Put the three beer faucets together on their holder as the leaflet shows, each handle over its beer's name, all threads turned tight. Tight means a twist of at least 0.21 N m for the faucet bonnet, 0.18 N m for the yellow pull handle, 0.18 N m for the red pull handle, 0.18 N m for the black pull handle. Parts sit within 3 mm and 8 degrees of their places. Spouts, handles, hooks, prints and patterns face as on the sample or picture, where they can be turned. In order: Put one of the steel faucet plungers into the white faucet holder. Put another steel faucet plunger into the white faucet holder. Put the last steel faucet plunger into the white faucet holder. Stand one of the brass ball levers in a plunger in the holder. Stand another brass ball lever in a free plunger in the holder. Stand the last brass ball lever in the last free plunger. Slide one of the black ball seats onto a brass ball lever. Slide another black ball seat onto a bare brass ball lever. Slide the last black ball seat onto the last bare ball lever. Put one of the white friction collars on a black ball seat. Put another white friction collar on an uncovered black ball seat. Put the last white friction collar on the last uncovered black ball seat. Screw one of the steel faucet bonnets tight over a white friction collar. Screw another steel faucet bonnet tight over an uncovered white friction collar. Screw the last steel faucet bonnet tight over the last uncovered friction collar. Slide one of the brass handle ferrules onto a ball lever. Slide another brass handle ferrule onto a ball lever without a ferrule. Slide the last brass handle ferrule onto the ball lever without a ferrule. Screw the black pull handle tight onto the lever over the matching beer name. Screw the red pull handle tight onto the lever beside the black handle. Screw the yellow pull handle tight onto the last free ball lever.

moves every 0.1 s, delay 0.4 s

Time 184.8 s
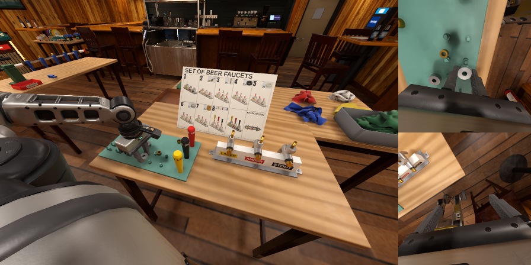C542 R606539256500600500582500443110e619511191 L449603328500600500460500409029e389529292 E534542

L540471501500481500500
L541475501500481500500
L542478501500481500500
Re500501500 L543481501500481500500e540495532
L545485501500481499500e541493528
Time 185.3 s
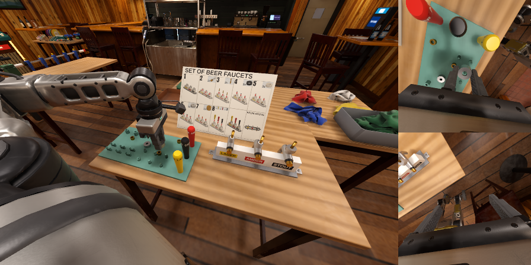C542 R606539256500600500582500443110e619511191 L469585328500600500491500400029e398531307 E534542

L546488501500481499500
L547491501500481500500
L548493501500482500500
L548495501500482499500
L549497501501481499500
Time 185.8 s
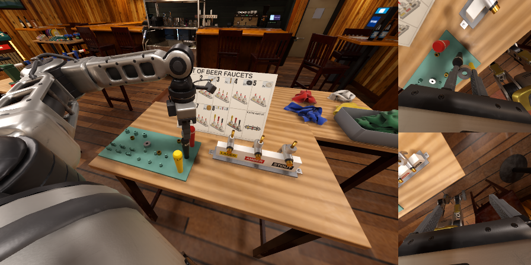C542 R606538256500600500582500443110e619511191 L493574329500600500527500404029e419529325 E534542

L550498501501481500500
L550499501500481500500e548495503
L550500501500481499500e547494499
L550500501501482499500
L548500501501482499500
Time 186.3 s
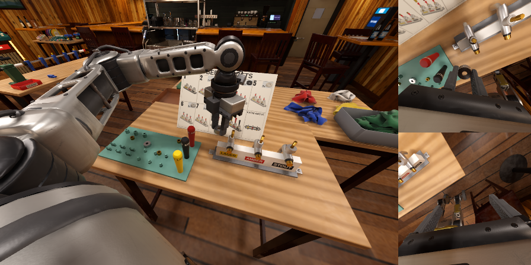C542 R606538256500600500582500443110e619511191 L519571329500600500559500419029e446527334 E534542

L545500502500483499500
L536502501500487499500
L523505501500492500500
L511505501500495500500
L503504501
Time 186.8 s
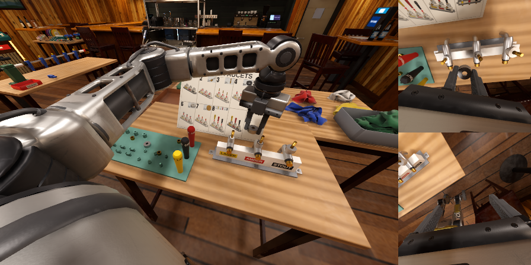C542 R606539256500600500582500443110e619511191 L547571329500600500583500444029e473525333 E534542

L500503500
L500502500
L500501500
hold
hold
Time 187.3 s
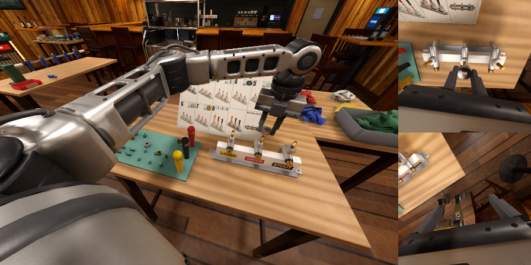C542 R606539256500600500582500443110e619511191 L556573330500600500589500455029e484526330 E534542

hold
L500505500
L500509500
L500510500
L500508500
L500509500
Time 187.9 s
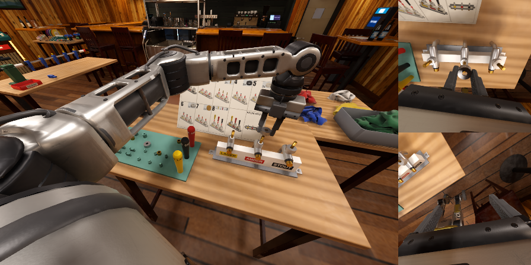C542 R606539256500600500582500443110e619511191 L556573330500600500589500454029e484526330 E534542

L500511500
L500514500
L499516500e498505502
L499514501e498503501
L500509501
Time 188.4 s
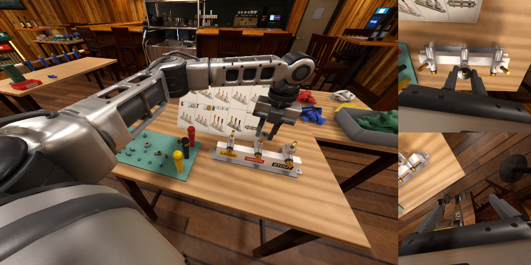C542 R606539256500600500582500443110e619511191 L556579329500600500589500454029e484529330 E534542

L500507500
L500505500500504500500
L500503500500523500500
L500502500500543500500
L500502500500552500500
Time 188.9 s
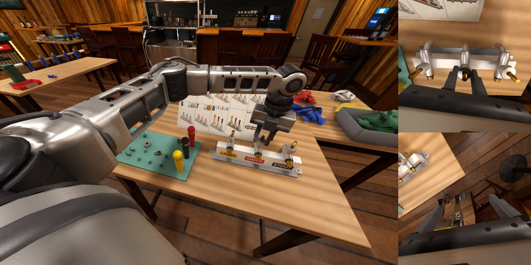C542 R606539256500600500582500443110e619511191 L555586330500600500589500454029e483531330 E534542

L500502500500554500500e501500500
L500502500500554500500
L500502500500554500500
L500502500500554500500e500497501
L500502500500554500500
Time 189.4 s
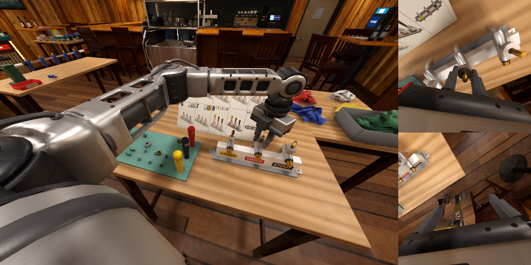C542 R606539256500600500582500443110e619511191 L555586330500600500545500410029e483533330 E534542

L500502500500554500500
L500502500500554500500
L500502500500554500500
L500502500500554500500e501500500
L500502500500554500500
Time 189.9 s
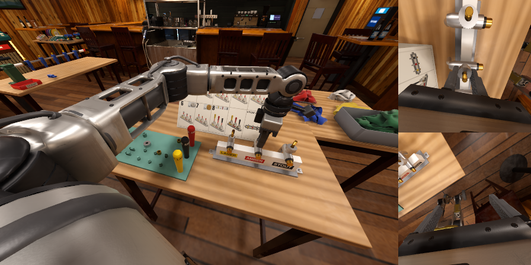C542 R606538256500600500582500443110e619511191 L555586330500600500447500415029e483531330 E534542

L500502500500554500500
L500502500500554500500e501500500
L500502500500554500500
L500502500500554500500
L500502500500554500500e500498501
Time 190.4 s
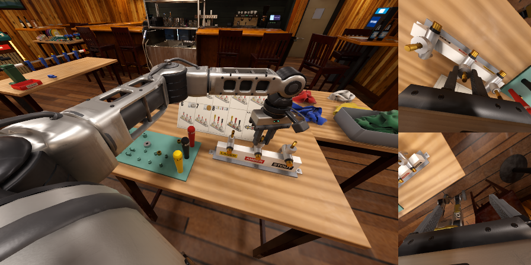C542 R606539256500600500582500443110e619511191 L556586330500600500400500500029e483532330 E534542

L500502500500554500500
L500502500500550500500
L500502500500531500500
hold
hold
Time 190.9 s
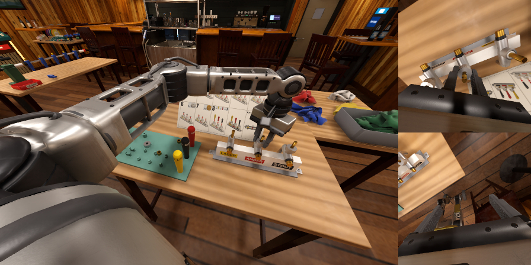C542 R606538256500600500582500443110e619511191 L556586330500600500448500585029e483531330 E534542

L500502500500500500500
hold
L500502500500500500510
L500502500500500500509
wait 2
L500499500500496500500
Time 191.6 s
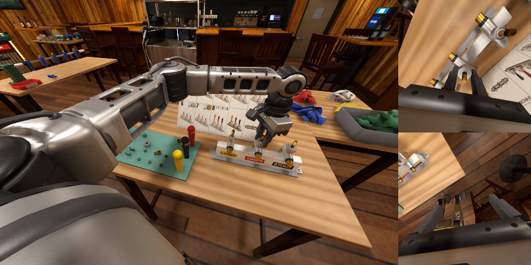C542 R606538256500600500582500443110e619511191 L556586330500600500483500599029e483531330 E534542

L500500500500478500500
L500500500500458500500e500498500
L500500500500449500500
L500499500500448500500
L500500500500448500500
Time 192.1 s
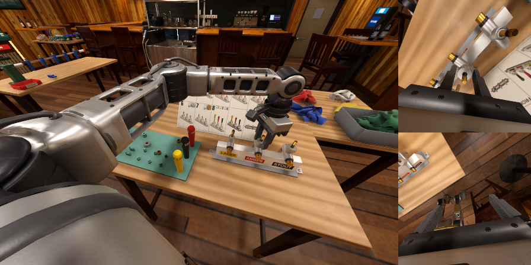C542 R606538256500600500582500443110e619511191 L555586330500600500481500598038e483532330 E534542

L500500500500448500500e501499500
L500500500500449500500
L500500500500449500500
L500500500500448500500e501499500
L500500500500448500500
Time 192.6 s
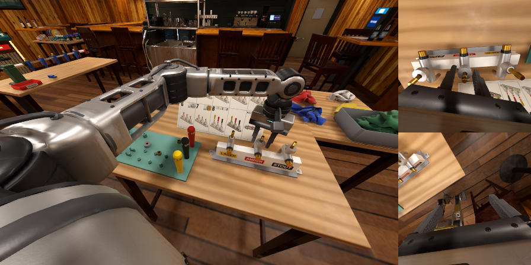C542 R606539256500600500582500443110e619511191 L556587330500600500411500546038e483533330 E534542

L500500500500448500500
L500500500499448500500e501499500
L500500500499448500500
L500500500500448500500
L500500500500448500500
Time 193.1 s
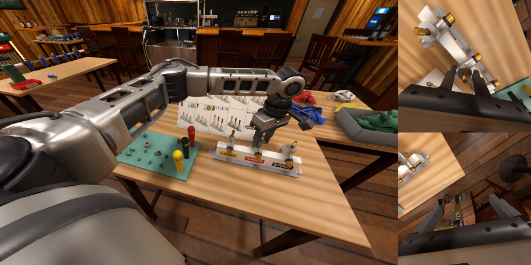C542 R606539256500600500582500443110e619511191 L555587330500600500412500452038e483532330 E534542

L500500500500448500500e501499500
L500500500500448500500
L500499500500448500500
L500500500500449500500e501499500
L500500500500449500500
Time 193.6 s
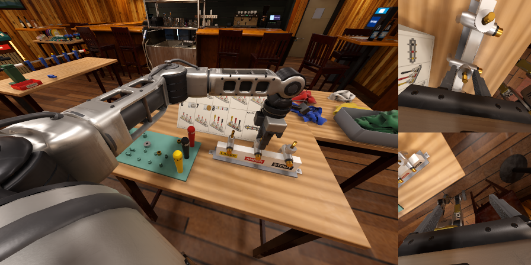C542 R606539256500600500582500443110e619511191 L556587330500600500491500400038e483533330 E534542

L500500500500448500500
L500500500500448500500
L500500500500448500500e500498500
L500500500500448500500
L500500500500448500500
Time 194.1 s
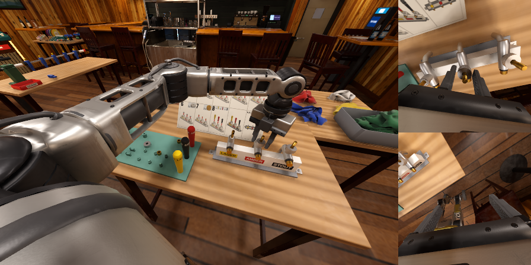C542 R606539256500600500582500443110e619511191 L556587330500600500578500437038e483532330 E534542

L500500499500448500500
L500500500500448500500e500500500
L500500500500452500500
L500499500500470500500
hold
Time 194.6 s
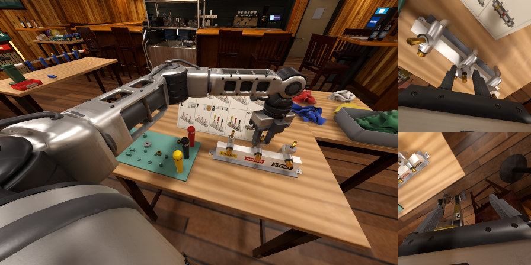C542 R606539256500600500582500443110e619511191 L556587330500600500595500531038e484533330 E534542

hold
L500500500500500500462
hold
hold
hold
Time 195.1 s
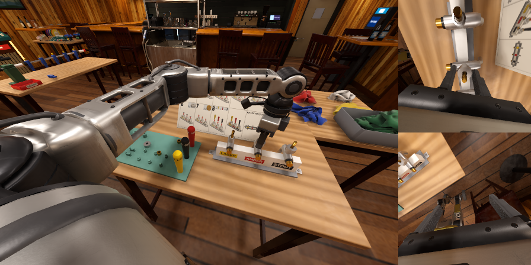C542 R606539256500600500582500443110e619511191 L556586330499600500556500583038e484533330 E534542

L500500500500504499500
L500500500500522499500
L500500500500541500500e501498500
L500500500500550500500
L500500500500552500500
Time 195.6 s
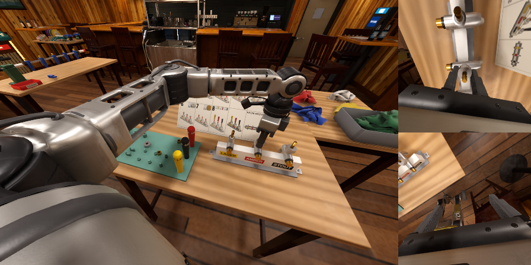C542 R606539256500600500582500443110e619511191 L556586330499600500556500583029e484533330 E534542

L500500500500552500500e501498500
L500500500500552500500
L500500500500552500500
L500500500500552500500
L500500500500552500500e499496501
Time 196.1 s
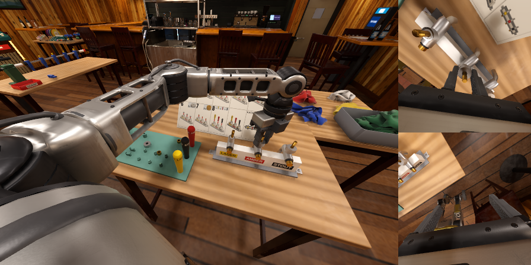C542 R606538256500600500582500443110e619511191 L555586330500600500597500525029e483533330 E534542

L500500500500552500500
L500500500500552500500
L500500500500552500500
L500500500500552500500
L501500500500552500500e499497500
